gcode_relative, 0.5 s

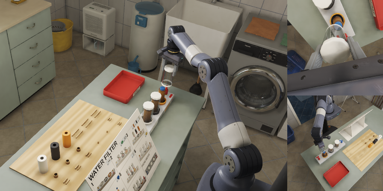R 529 -449 249, 1 0 -100, 97 -22 1, 55. Base. Camera 155 884 1198, 27 -72 -64, -90 -43 10

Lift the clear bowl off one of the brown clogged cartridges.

G91 G1 X-40.2 Y-16.3 Z-29.6 A0.2 B0.1 C-18.9 S45.2
